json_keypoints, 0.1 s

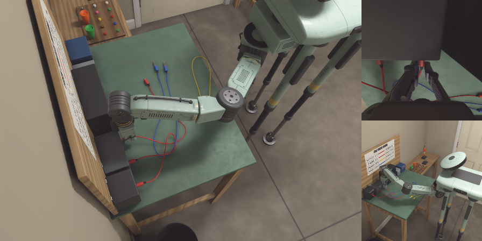R 825 157 57, -1 0 -100, 0 -100 0, 12. Base. Camera 858 616 1105, -21 -39 -90, -93 37 6
{"arm": {"points": [826.0, 156.9, 176.9, 824.6, 173.6, 56.9, 824.7, 141.1, 56.8]}, "base": [0.0, 0.0, 0.000]}

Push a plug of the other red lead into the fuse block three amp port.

{"arm": {"points": [834.7, 156.6, 176.9, 834.5, 167.0, 56.9, 834.5, 147.0, 56.8]}}
